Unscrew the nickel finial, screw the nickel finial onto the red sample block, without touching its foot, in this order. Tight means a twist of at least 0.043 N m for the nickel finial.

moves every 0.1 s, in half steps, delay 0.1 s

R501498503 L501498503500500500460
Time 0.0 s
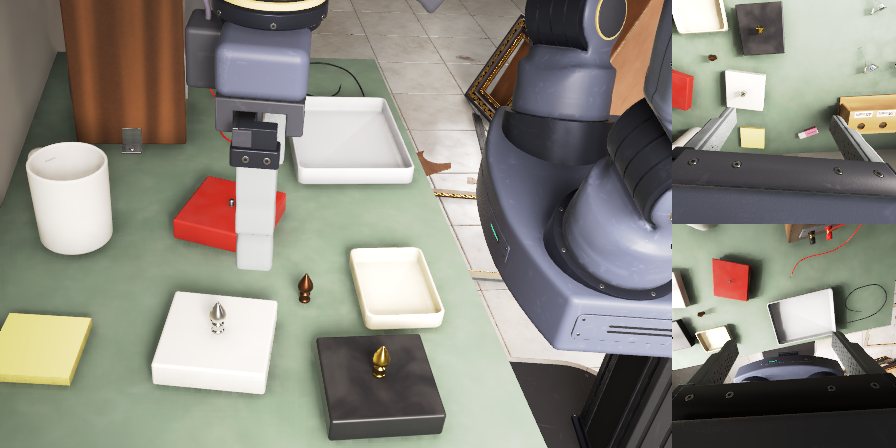C535 R497556464500600500499500600110e557513512 L495573351500600500501500400110e569516378

R502498507 L500502506500508500460
R504500514 L499508510500522500460
R505500523 L496516518500544500500
R506498533 L491526527500564500500
R505498542 L489534532500580500460
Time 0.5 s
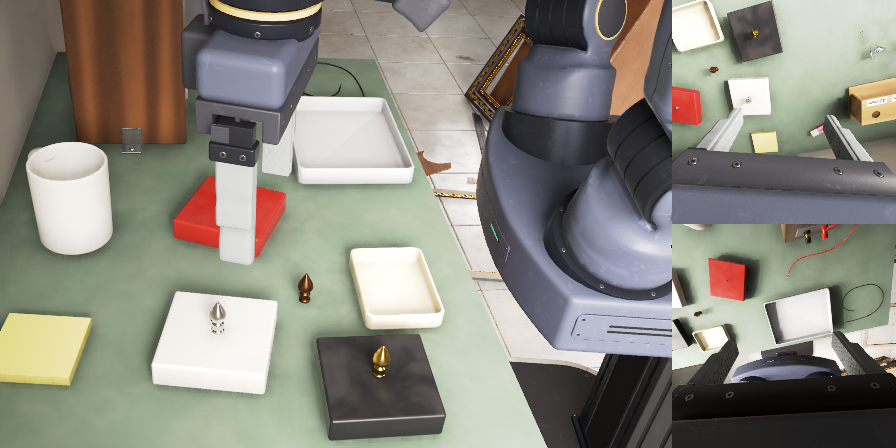C535 R497556467500600500499500600110e558513513 L494576354500600500478501403087e569516378

R505500544 L488536536499588502460
R507498544 L486536536499590502466
R506498546 L486538537500594500500
R506498546 L486538536500592500500
R507500544 L488538536500590500500
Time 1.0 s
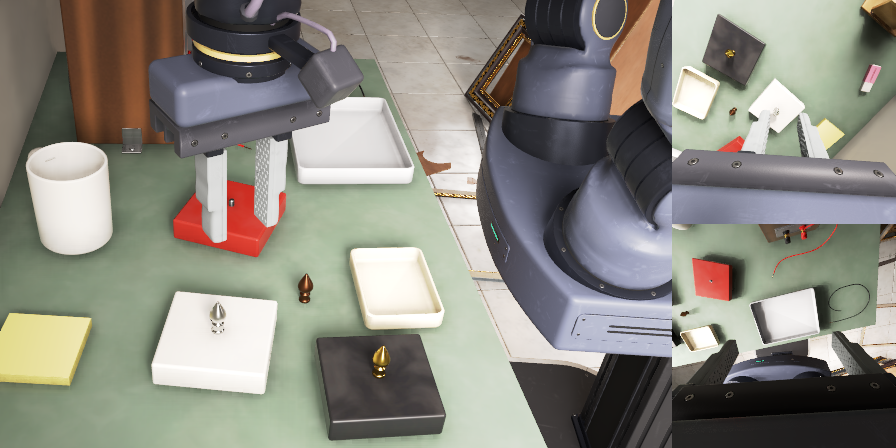C535 R498556478500600500499500600110e562511520 L490586363501600500413501450032e567517377

R507500542 L488538536500592500500
R506498540 L486538536499594502500
R504498533 L488540532499592502500
R503498524 L490544530500592500500
R503500511 L491546527500592500500
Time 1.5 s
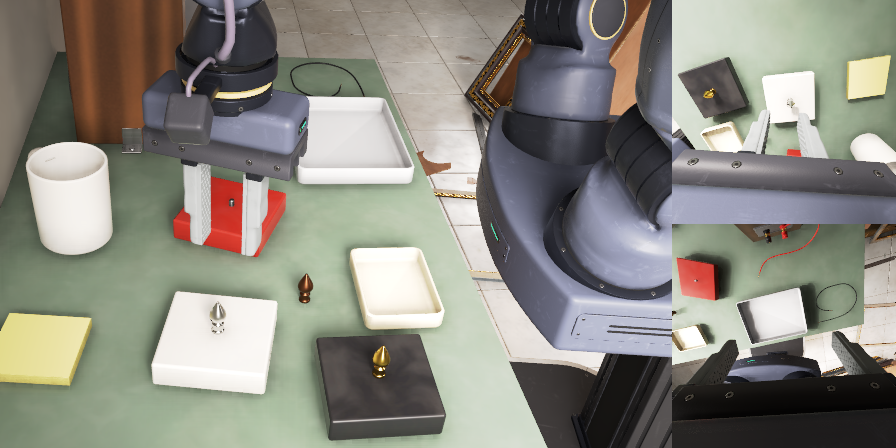C535 R499556488500600500499500600110e566511526 L486597371500600500405500531032e563520375

R503500505 L493550521500594500500
L495546515502586501500
L498544514500580500500
L499534510500564500500
L500524506500546500500
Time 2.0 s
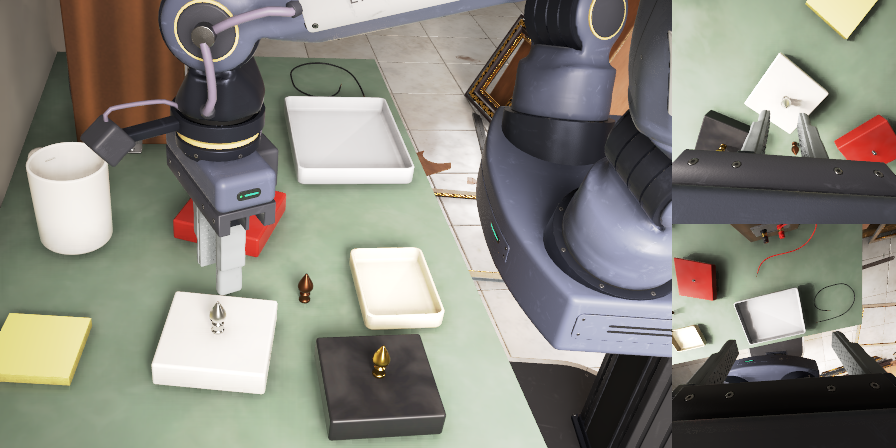C535 R499556489500600500499500600110e567511526 L485610376501600500455500590032e559524372

L499510502499524502500
L501504503
hold
hold
hold
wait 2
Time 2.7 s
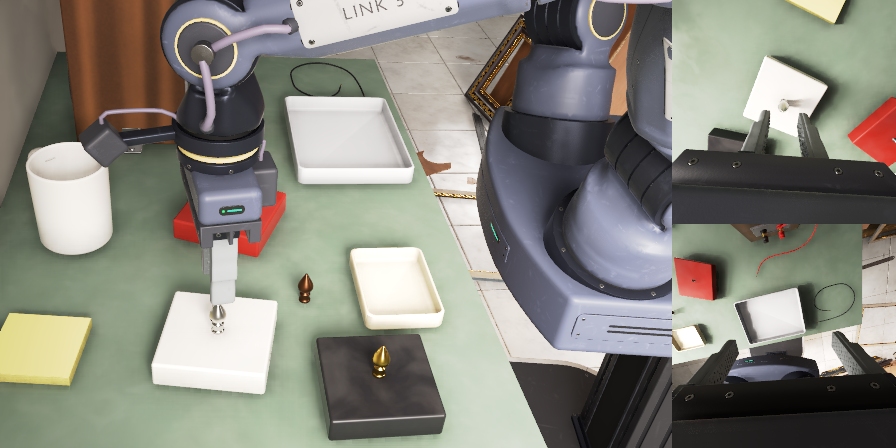C535 R499556489500600500499500600110e567511526 L484612377500600500469500595032e557525371

R503498503 L504496501
hold
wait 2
L500504500
L500512500
L503522499
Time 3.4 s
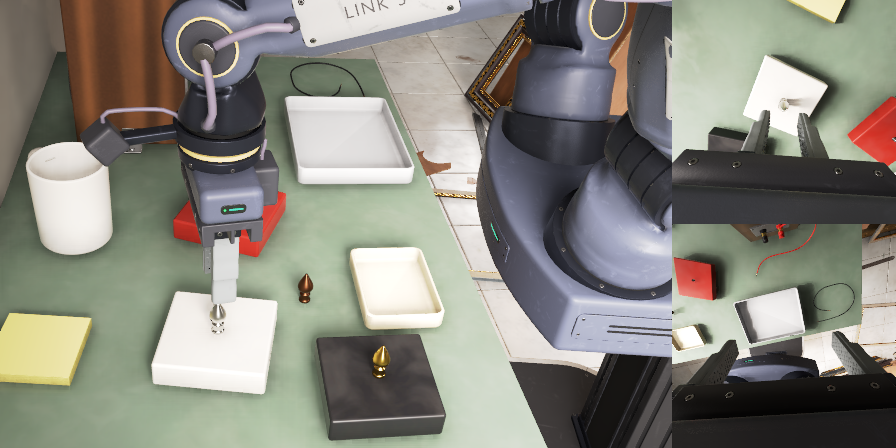C535 R499556489500600500499500600110e567511526 L485612377500600500469500595032e558525371

L502528501503500499500
L502530501
L502530501
L502522501
L502512501
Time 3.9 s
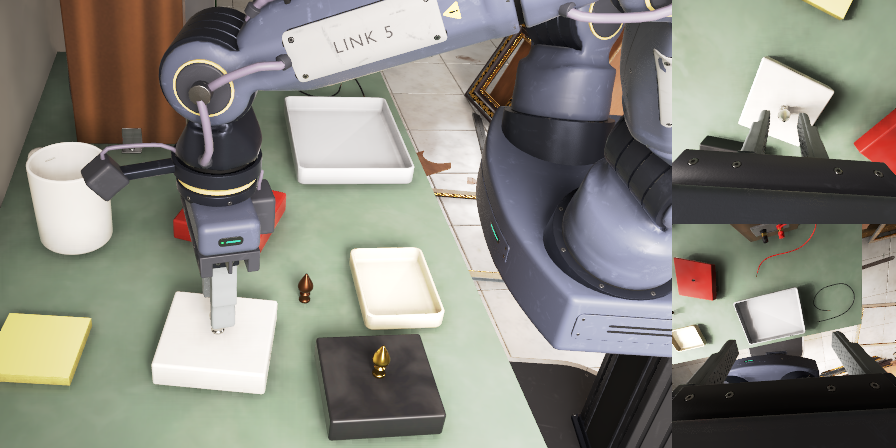C535 R499556489500600500499500600110e567511526 L484620376501600501469499595032e555527369

L502504501
hold
hold
L502498501499500502478
hold
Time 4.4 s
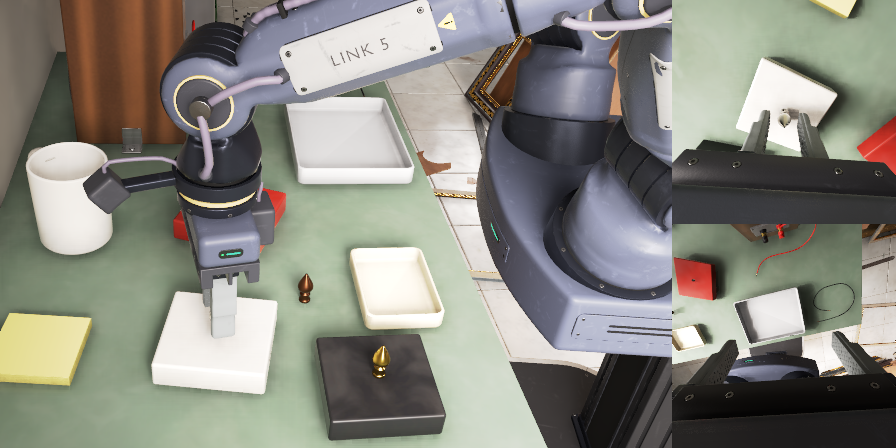C535 R499556489500600500499500600110e567511526 L484622376500600501469499595032e554528369

hold
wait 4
L502498501500500500495
hold
hold
L502498501500450500500
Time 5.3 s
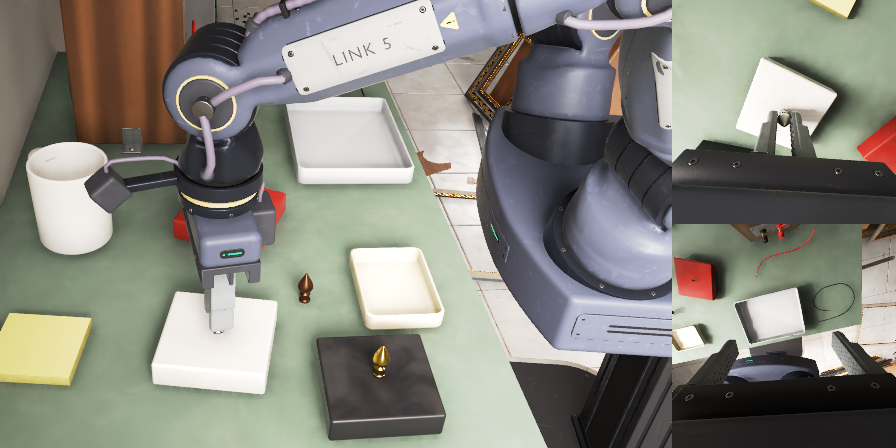C535 R499556489500600500499500600110e567511526 L485622376500600501469499595015e555528369

L502498501500400500500
L502498501500378500500
L502498501500378500500
L502498501500376500500
L502498501500376500500
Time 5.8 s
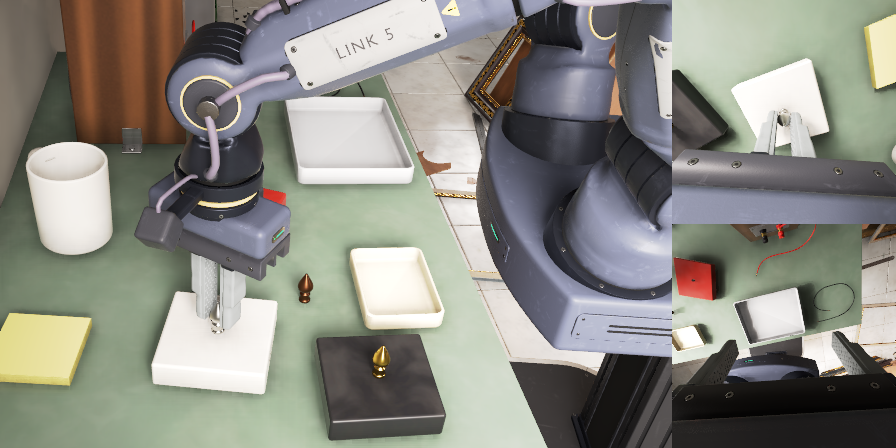C535 R499556489500600500499500600110e567511526 L484622377499600501406499534015e554526373

L502498501500378500500
L502498501500378500500
L503498499500378500500
L503498499500378500500
L504498499501378498500
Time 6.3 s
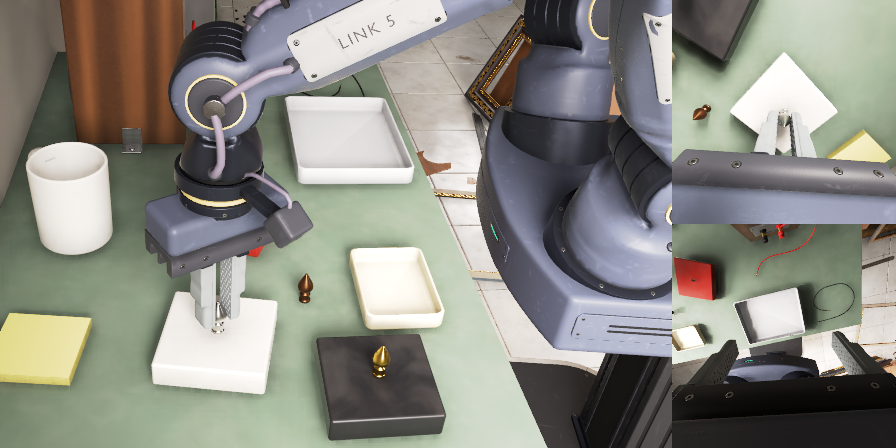C535 R499556489500600500499500600110e567511526 L484622377499600500437499422015e552523381

L504498501501378498500
L504498501500378500500
L504498501500376500500
L504498501501378498500
L504498501501380498500
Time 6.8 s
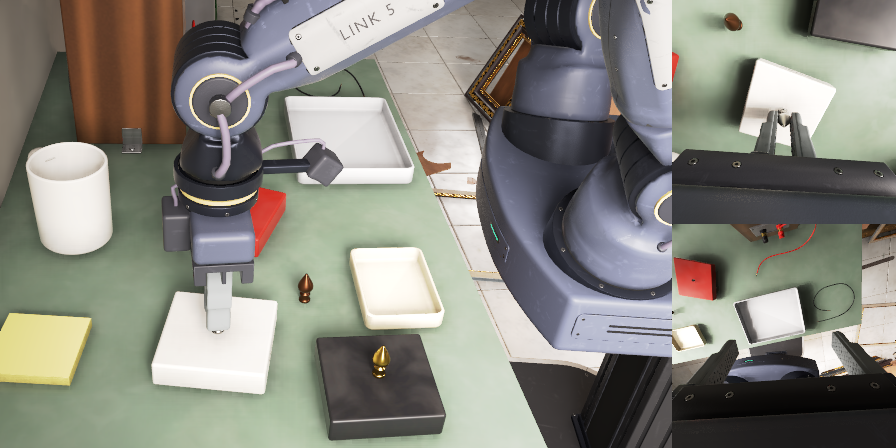C535 R499556489500600500499500600110e567511526 L484622376499600499532500405015e551521386

L504498501500378500500
L504498501500376500500
L504498501500378500500
L503498503500380500500
L503496503500378500500
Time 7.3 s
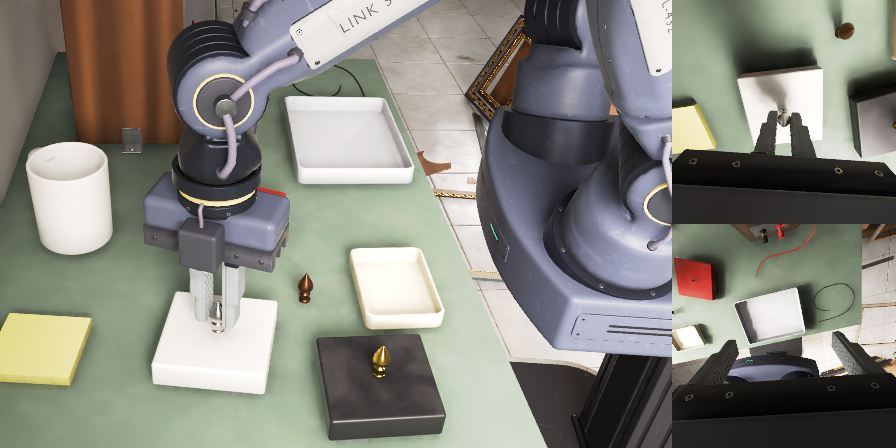C535 R499556489500600500499500600110e567511526 L484622376500600500599500487015e548521394

L503496503500376500500
L503496503500378500500
R504498501 L503496503500380500500
L501496503500378500500
L501496503500376500500
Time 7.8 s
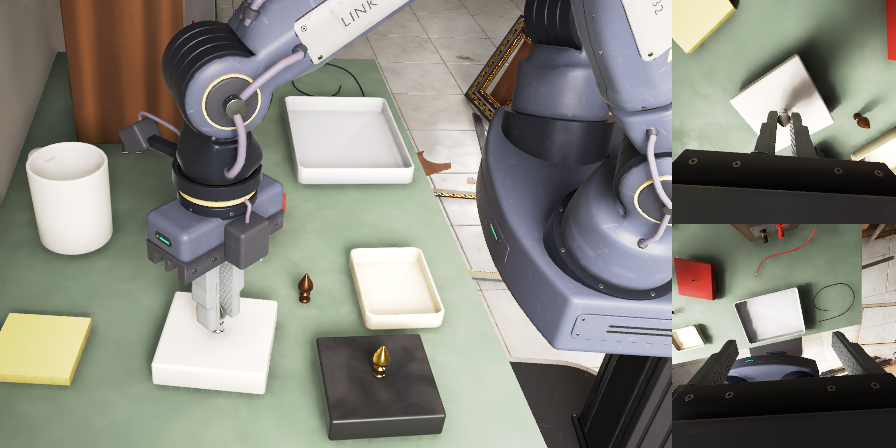C535 R499556489500600500499500600110e567511527 L485622376501600500555499584015e545521403

L501496503500376500500
L501496503500386500512
L502496501500426500500
Le492506518
hold
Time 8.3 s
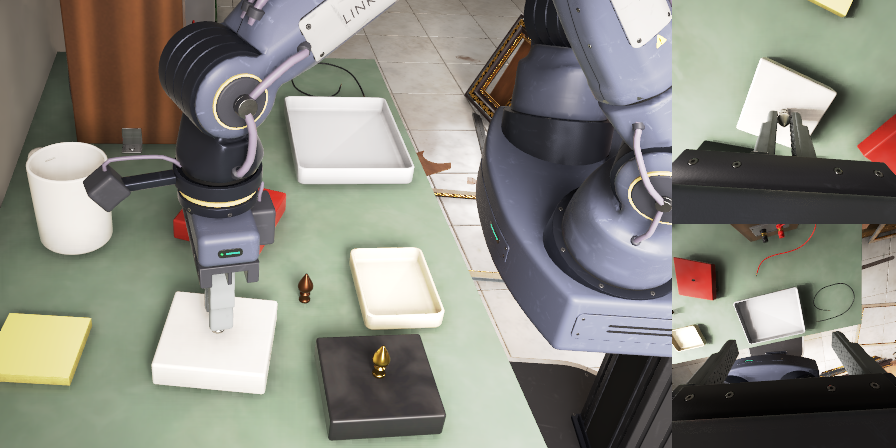C535 R500556489500600500499500600110e567511527 L485622376500600501469499595015e542523412

hold
hold
L502500501
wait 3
L502498501499548502500
L502498501499598502500
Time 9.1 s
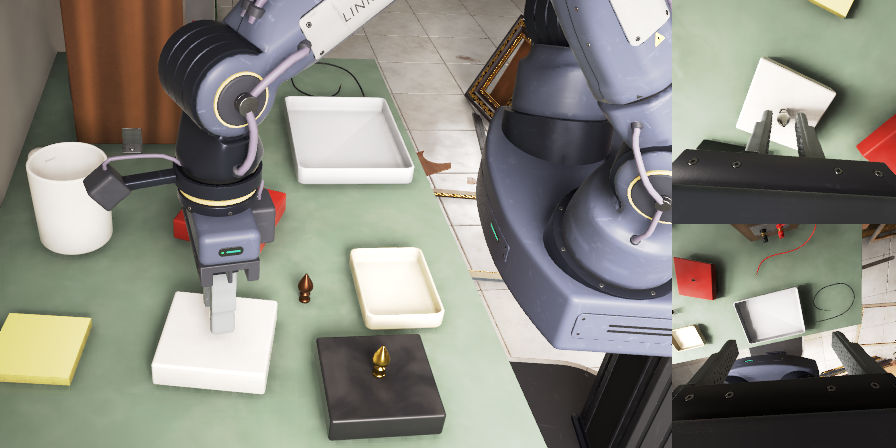C535 R500556489500600500499500600110e567510527 L485621377500600501470499595027e541523414

L503498499499620502500
L500498500500624500500
L500498500500622500500
L502500501499622502500
L502498501499624502500
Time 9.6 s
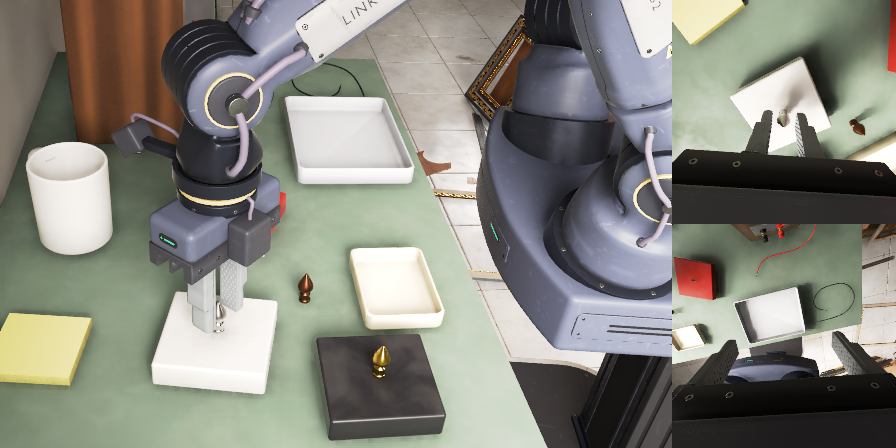C535 R500556489500600500499500600110e567510527 L484621377500600501565499576027e545521404

L502498501500624500500
L502498501500622500500
L502498501500622500500
L502498501500622500500
L502498501500622500500
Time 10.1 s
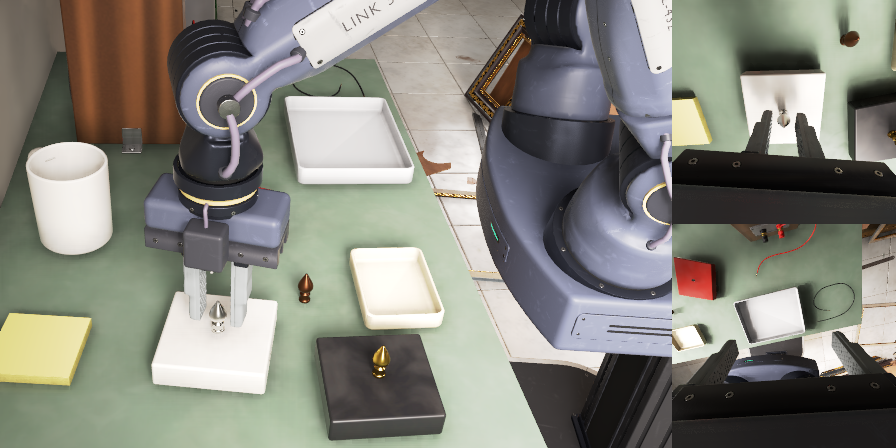C535 R500556489500600500499500600110e567510527 L484621376500600500597500474027e548520394

L502498501502622501500
L502500501500622500500
L502500501500624500500
L501498503500620500500
L502498501500622500500
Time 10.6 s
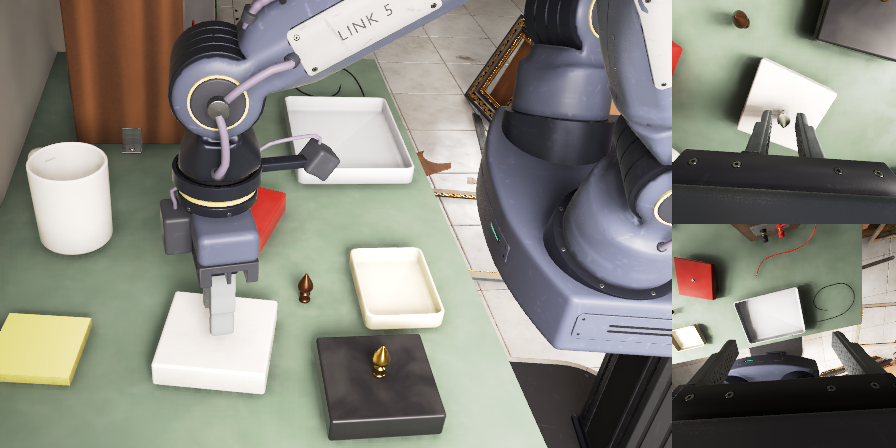C535 R500556489500600500499500600110e567510527 L484622376501600501519500402027e550522386

L502498501500624500500
L504498501500622500500
L502498501502620501500
L502500501502622501500
L502500501500622500500
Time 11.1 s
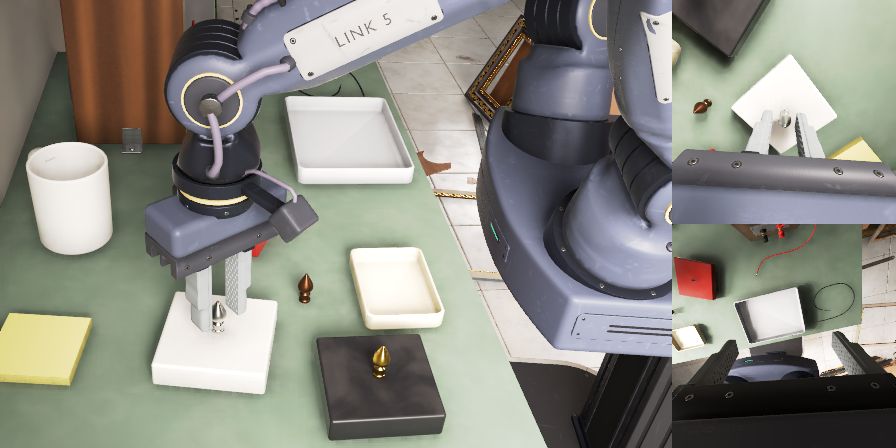C535 R500556489500600500499500600110e567510527 L485621376501600501420501441027e552523379

L501498503499622502500
L502498501499624502500
L502498501500622500500
L502498501500624500500
L500498500500622500500
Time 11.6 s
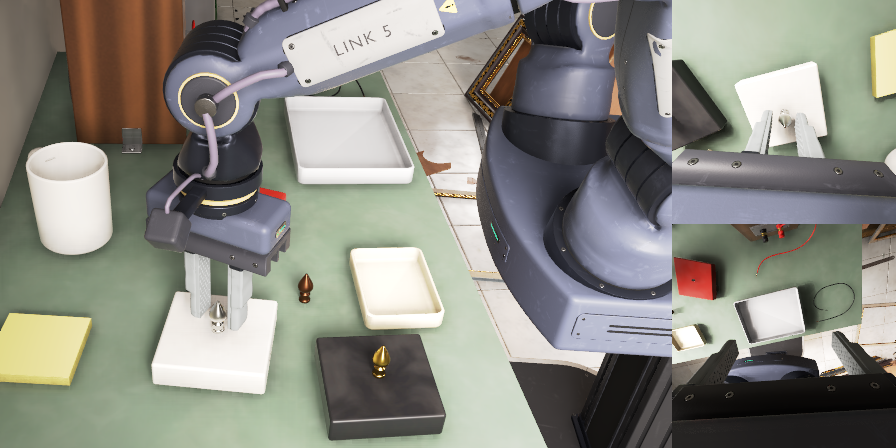C535 R500556489500600500499500600110e567510527 L485622376501600500412501547027e554526373

L502498501500614500485
L501498503500570500500
L501498503499526502500
L502498501
L502498501500500500500
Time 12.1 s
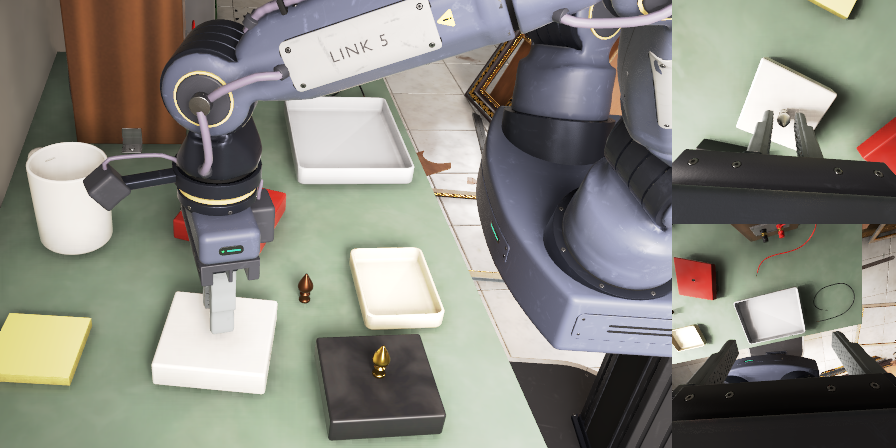C535 R500556489500600500499500600110e567510527 L484622377500600500469500595017e554528369

hold
L502498501500492500500
L502498501500450500500
L502498501500404500500
L502498501499382502500
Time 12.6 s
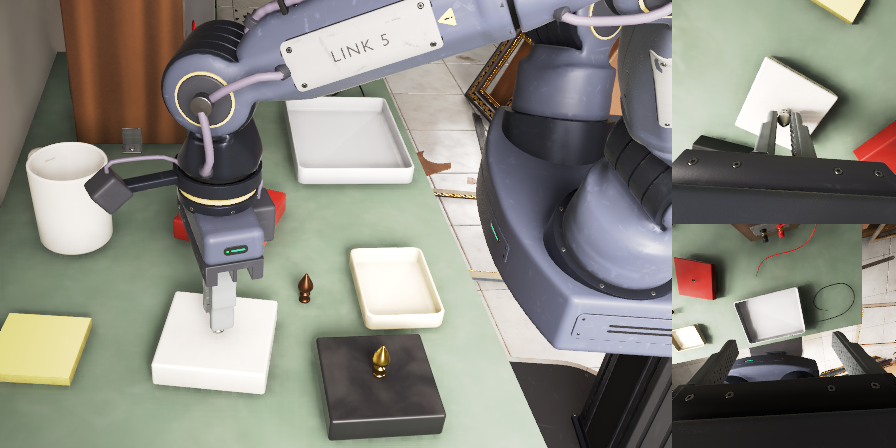C535 R500556489500600500499500600110e567510527 L484622376500600500456500590015e554527370

L502498501499378502500
L502498501500378500500
L502498501500378500500
L502498501500376500500
L502498501500378500500
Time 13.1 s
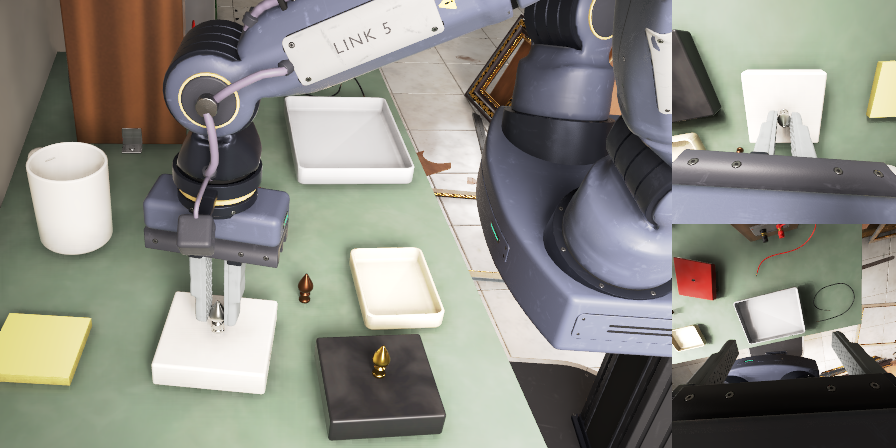C535 R500556489500600500499500600110e567510527 L484621377500600500400500502015e553525376

L502498501500376500500
L504498501500378500500
L504498501500374500500
L504498501500376500500
L504498501500380500500
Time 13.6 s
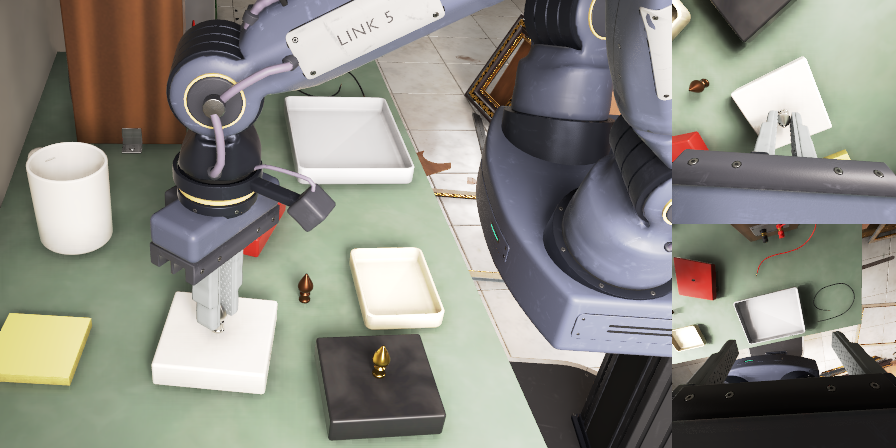C535 R500556489500600500499500600110e567510527 L484621376500600500456500410015e552522382

L504498501500380500500
L504498501501378498500
L504498501501376498500
L504498501500378500500
L504498501500378500500
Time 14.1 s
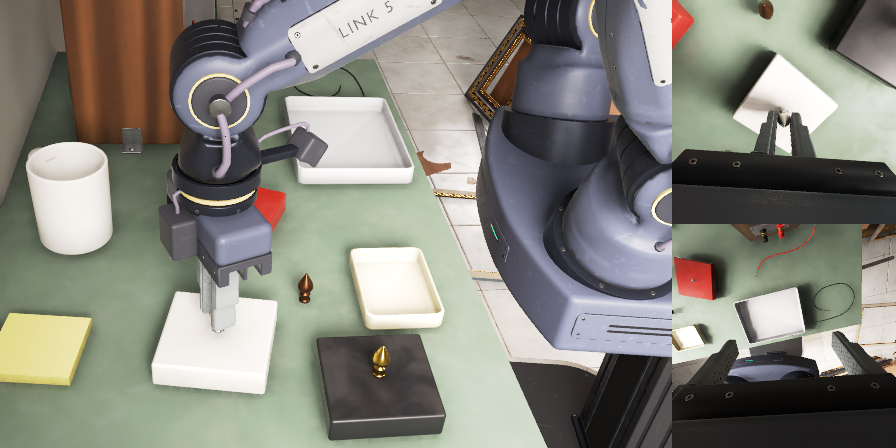C535 R500556489500600500499500600110e567510527 L484621376500600500561500421015e550521389

L504498501500376500500
L503498503500378500500
L503498503500376500500
L503498503500378500500
L503498503500378500500
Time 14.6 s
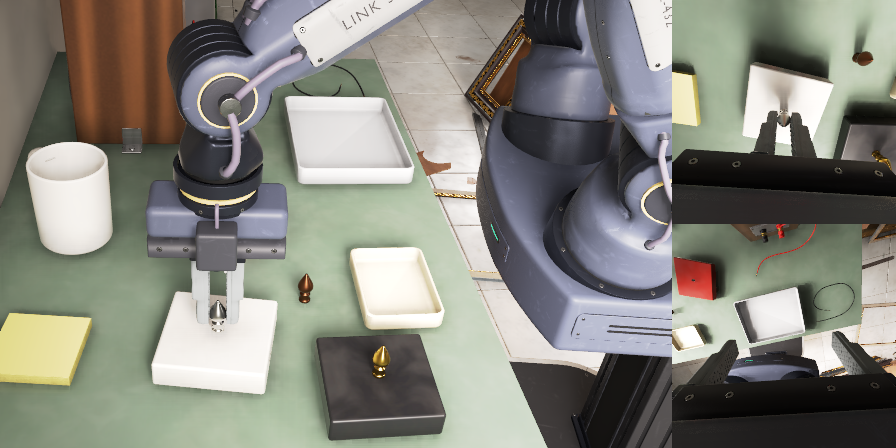C535 R500556489500600500499500600110e567510527 L484621376500600500598500521015e548520397

L501498503500376500500
L502498501500376500500
L502498501500378500500
L502498501500378500500
L502498501500384500511e478516554
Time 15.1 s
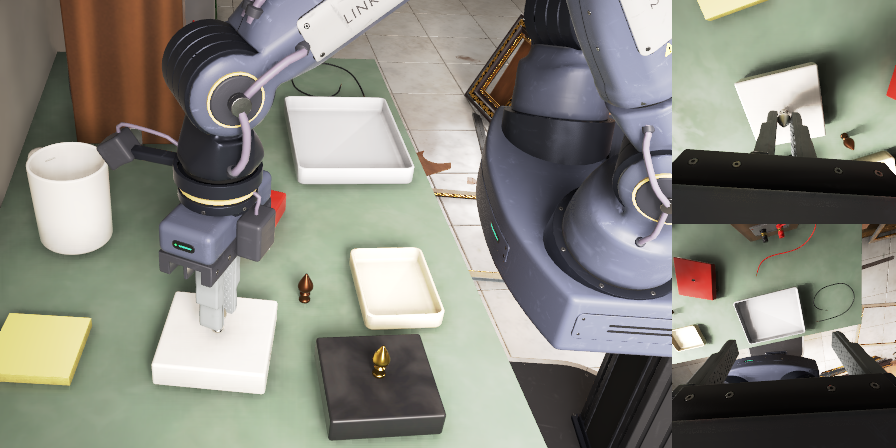C535 R500556489500600500499500600110e567510527 L484621376500600500524500597015e544521407

L502496501500428500500
L502496501498472499500
hold
L502500501
hold
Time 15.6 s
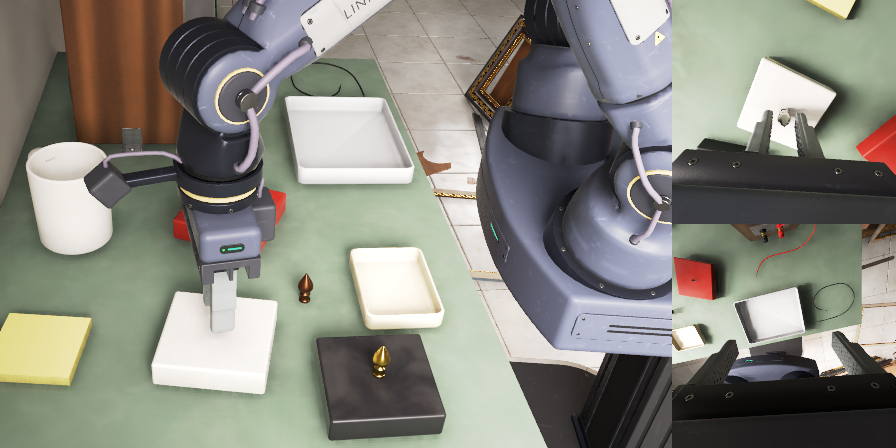C535 R500556489500600500499500600110e567511527 L485621376500600500469500595026e541523415

hold
hold
L502498501500550500500
L502498501500600500500
L503498499500624500500
L502500501500622500500
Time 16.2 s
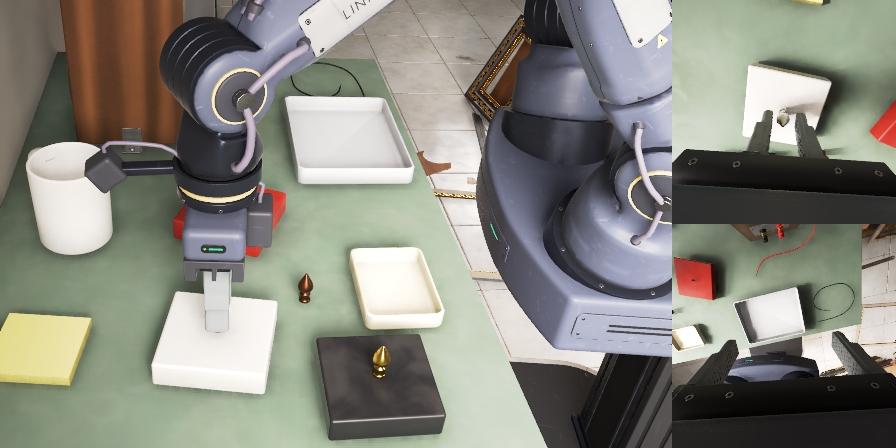C535 R500556489500600500499500600110e567511527 L484621377500600500504500600026e543522411

L502500501502622501500
L502498501500624500500
L503498499500624500500
L502498501501620498500
L502498501501624498500
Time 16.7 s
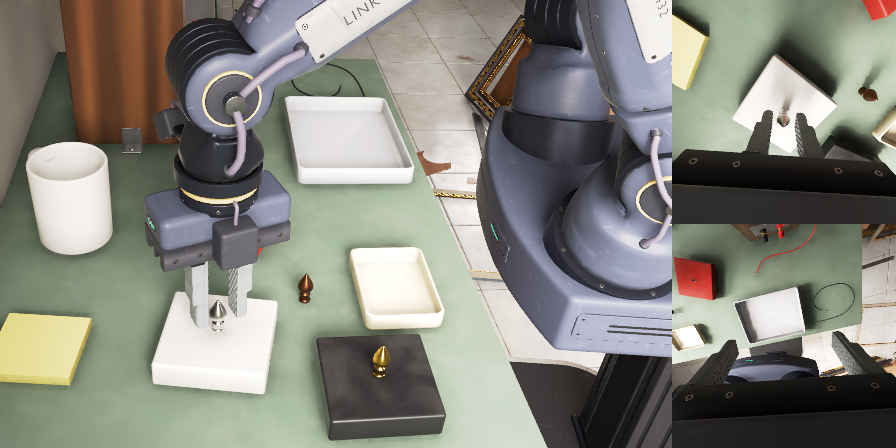C535 R500556489500600500499500600110e567511527 L485621377500600500592500540026e547520400

L502498501500622500500
L502498501500622500500
L502498501500622500500
L502498501500620500500
L502500501500624500500
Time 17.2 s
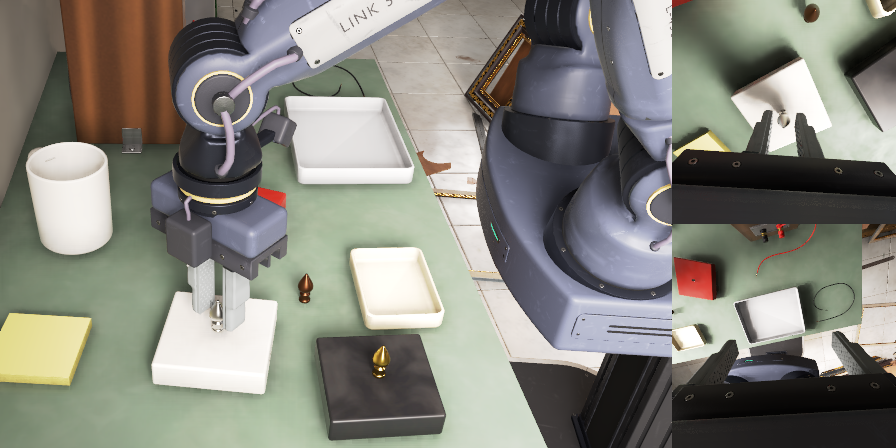C535 R500556489500600500499500600110e567511527 L484621376500600500576499435026e549521391

L502500501501622498500
L502498501501624498500
L500498500500620500500
L502498501500624500500
L502498501500624500500
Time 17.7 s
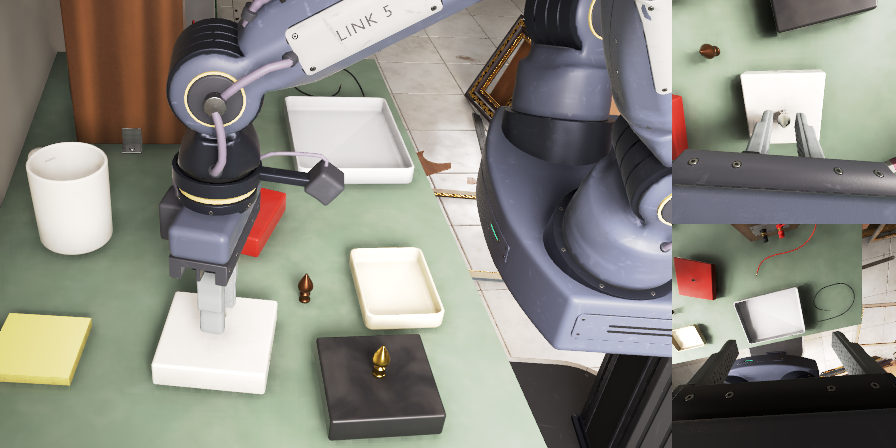C535 R500556489500600500499500600110e567511527 L484621376500600500474500403026e551522383

L502498501500622500500
L501498503500624500500
L501500503500622500500
L502500501500622500500
L502498501500624500500
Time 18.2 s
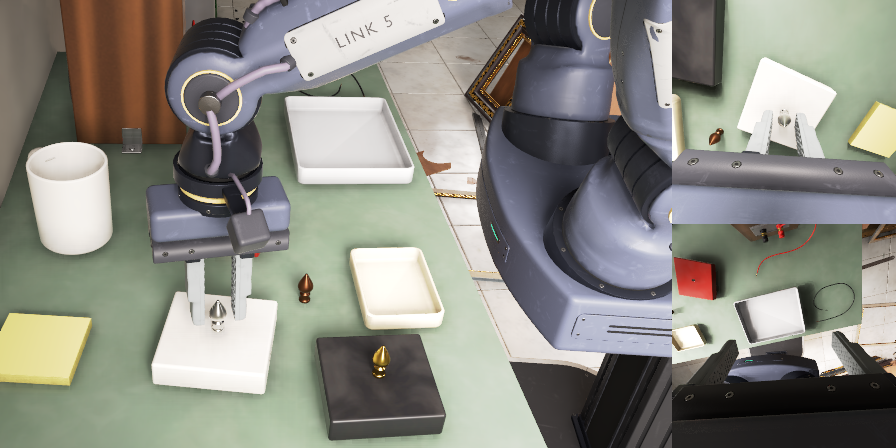C535 R500556489500600500499500600110e567511527 L484621377500600500402500482026e553524377

L502498501500624500500
L502498501500616500486
L502498501500574500500
L502498501500528500500
L501498503500504500500
